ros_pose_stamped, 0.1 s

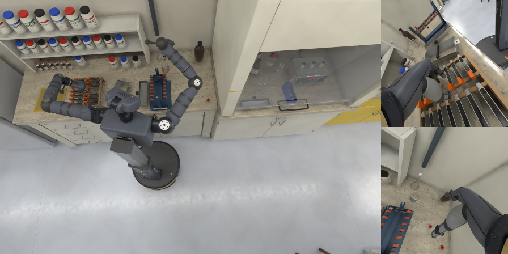R 599 -118 478, 0 0 -100, 100 0 0, 96, tips 15 -12 123, 21 106 124, 4 106 125, -13 107 122, -28 104 102. L 349 563 135, 0 0 -100, -26 97 0, 23, tips 15 -20 124, 15 -74 125, 7 -43 74, -10 -40 66, -22 -39 59. Base. Camera -382 -475 1690, 35 7 -93, 18 -98 -1
right_pose: {position: {x: 0.5989, y: -0.1185, z: 0.4784}, orientation: {x: -0.707, y: -0.707, z: 0.000, w: 0.000}}
right_gripper: {position: 0.0960}
right_thumb: {thumb_x: 0.0149, thumb_y: -0.0120, thumb_z: 0.1231}
right_index: {index_x: 0.0211, index_y: 0.1056, index_z: 0.1242}
right_middle: {middle_x: 0.0039, middle_y: 0.1063, middle_z: 0.1253}
right_ring: {ring_x: -0.0125, ring_y: 0.1067, ring_z: 0.1216}
right_little: {little_x: -0.0282, little_y: 0.1044, little_z: 0.1022}
left_pose: {position: {x: 0.3494, y: 0.5634, z: 0.1354}, orientation: {x: -0.131, y: 0.991, z: 0.000, w: 0.001}}
left_gripper: {position: 0.0233}
left_thumb: {thumb_x: 0.0150, thumb_y: -0.0203, thumb_z: 0.1244}
left_index: {index_x: 0.0148, index_y: -0.0740, index_z: 0.1253}
left_middle: {middle_x: 0.0066, middle_y: -0.0431, middle_z: 0.0745}
left_ring: {ring_x: -0.0100, ring_y: -0.0402, ring_z: 0.0658}
left_little: {little_x: -0.0217, little_y: -0.0393, little_z: 0.0594}
base: {forward: 0.0000, left: 0.0000, turn_left: 0.000}

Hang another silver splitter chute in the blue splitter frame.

right_pose: {position: {x: 0.5990, y: -0.1185, z: 0.4784}, orientation: {x: -0.707, y: -0.707, z: 0.000, w: 0.000}}
left_pose: {position: {x: 0.3481, y: 0.5641, z: 0.1167}, orientation: {x: -0.131, y: 0.991, z: -0.001, w: 0.001}}
left_gripper: {position: 0.0174}
left_thumb: {thumb_x: 0.0150, thumb_y: -0.0246, thumb_z: 0.1245}
left_index: {index_x: 0.0148, index_y: -0.0691, index_z: 0.1252}
left_middle: {middle_x: 0.0066, middle_y: -0.0432, middle_z: 0.0737}
left_ring: {ring_x: -0.0100, ring_y: -0.0402, ring_z: 0.0651}
left_little: {little_x: -0.0215, little_y: -0.0393, little_z: 0.0594}
